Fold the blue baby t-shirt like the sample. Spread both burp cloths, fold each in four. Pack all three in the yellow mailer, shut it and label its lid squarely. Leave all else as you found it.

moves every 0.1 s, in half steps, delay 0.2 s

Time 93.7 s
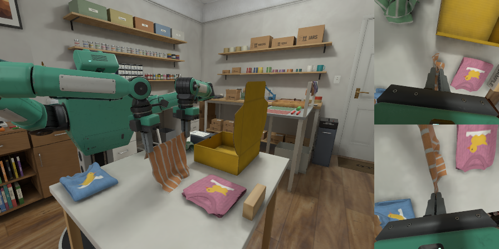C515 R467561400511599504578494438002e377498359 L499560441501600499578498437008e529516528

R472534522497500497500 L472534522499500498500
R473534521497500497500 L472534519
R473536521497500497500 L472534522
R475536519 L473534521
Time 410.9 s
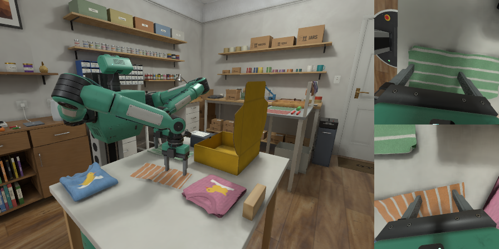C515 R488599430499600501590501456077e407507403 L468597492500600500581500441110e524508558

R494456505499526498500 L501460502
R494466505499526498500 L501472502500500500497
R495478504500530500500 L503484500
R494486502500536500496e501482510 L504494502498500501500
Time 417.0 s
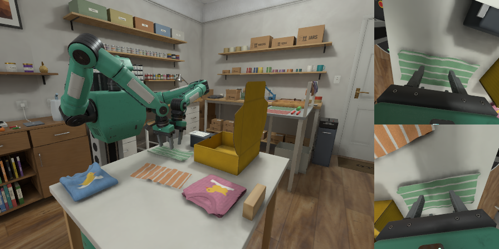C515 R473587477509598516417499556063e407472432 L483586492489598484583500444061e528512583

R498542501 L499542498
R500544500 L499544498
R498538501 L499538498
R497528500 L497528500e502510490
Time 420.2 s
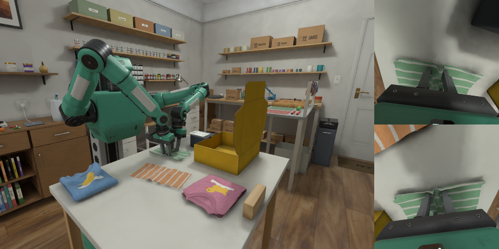C515 R473598478510598516417499556029e414476434 L483597492489598484583500444029e529517580

hold
hold
L498504501
R497504500500500500493 L498504501501500502494
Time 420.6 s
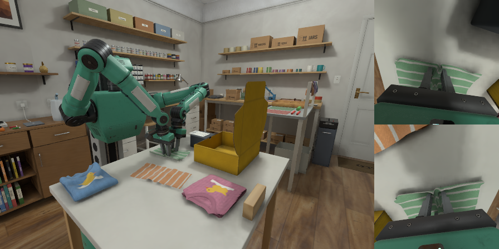C515 R473598478510598516417499556024e414476434 L483597492490598484583499444023e529517580

hold
hold
hold
R497504500500498500494 L497504500500500500494
hold
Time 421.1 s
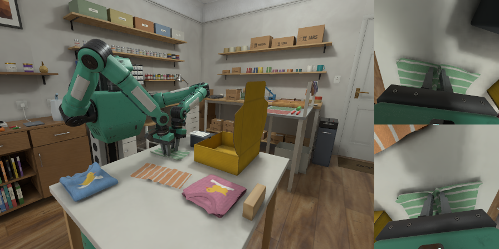C515 R473598478510598516417499556017e414476434 L483597492490598485583500444017e529517580

R497504500500500500500
hold
R497504500500500500495 L498504501500500500496
hold
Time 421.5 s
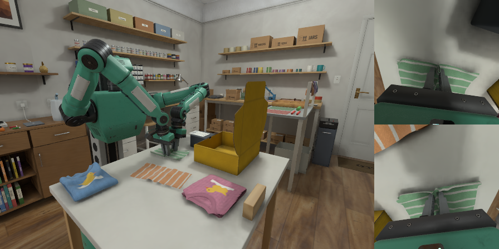C515 R473598478510598516417499556012e414476434 L483597492490598484583500444012e529517580

hold
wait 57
R499492498 L498492501
R497480500500502500500 L498480501500502500500
R497466500500504500495 L497466500500502500495
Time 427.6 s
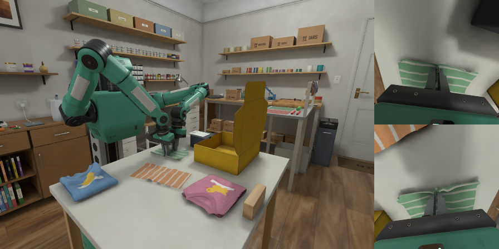C515 R473598478510598516417499556006e414476434 L483597492490598484583500444007e529517580

R496458501 L496458501500502500500
R497456500500502500500 L497456500500502500500
R497458500500502500500 L499456498500504500500e494480505
R499458498 L500456500e494478505
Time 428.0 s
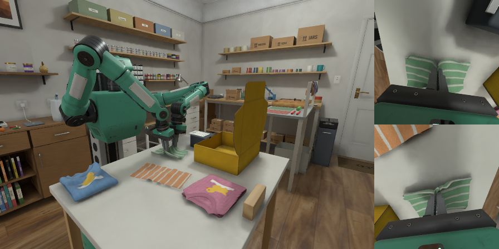C515 R473591478510598516418499557003e410473434 L483590492489598484582500442003e529515581

R499456498 L502458499e494480505
R503456497 L502458496
R505458496 L503458495
R506460495 L506460495
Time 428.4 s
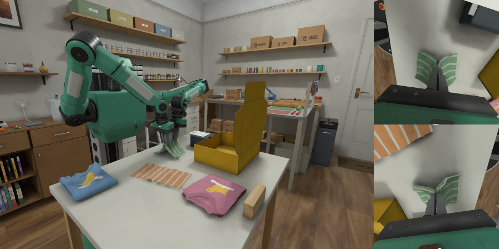C515 R473582477510598516419499558003e405470433 L484581492489598484581500441003e527510583

R509464492 L509464492
R522468483 L522468483
R538472470 L539474472
R555476457 L557478456e500498476
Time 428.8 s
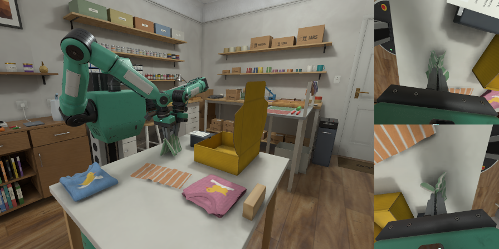C515 R475574476510598516419499558003e401468432 L486573490489598484581500441003e526507584

R566478451 L567480449e499498469
R561482455 L563482453e501500470
R549484462 L549486462
R527490479 L527490479
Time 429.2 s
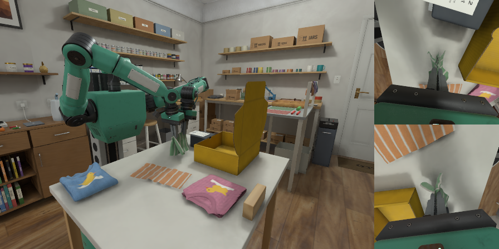C515 R488570467509598516419498558003e404472428 L498568481488598485581501441003e526507580

hold
hold
hold
hold
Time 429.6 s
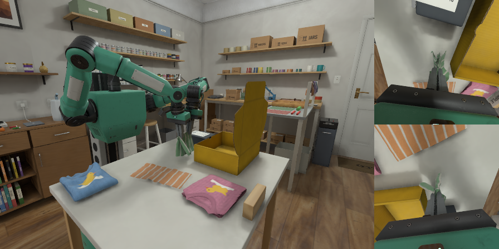C515 R493569463510598516419498558003e407475427 L504567477489598485581500441003e526507577

hold
hold
hold
hold
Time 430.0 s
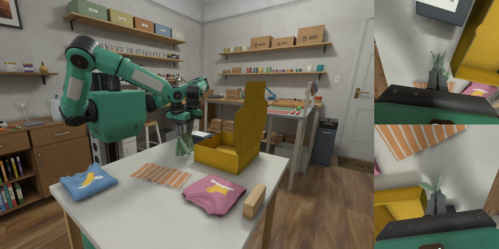C515 R493569463510598516419498558003e407475427 L504567477489598485581500441003e526507577

hold
hold
hold
hold
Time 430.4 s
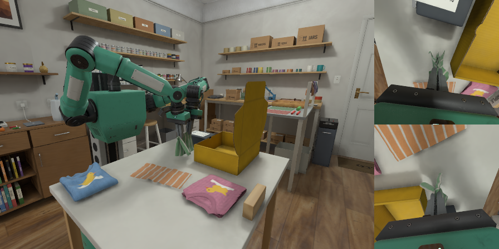C515 R493569463510598516419499558003e407475427 L504567477489598485581500441003e526507577

hold
hold
Re503522479
Re503544455
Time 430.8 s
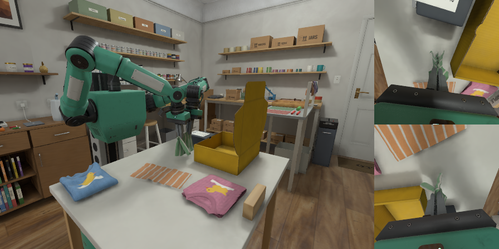C515 R493569463510598516419499558003e407475427 L504567477489598485581500441003e526507577

R497500500e504562441
Re506570439
Re507574444
Re508578448
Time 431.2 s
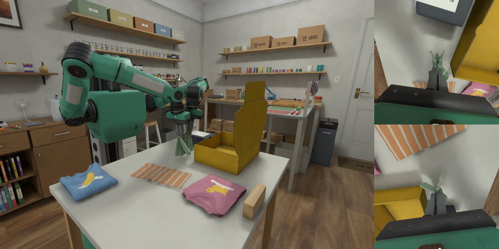C515 R493569463510598516419499558003e407482420 L504567477489598484581500441003e526507577

Re510582454
Re513586460
R498500501e514588467
R497500503e516592473
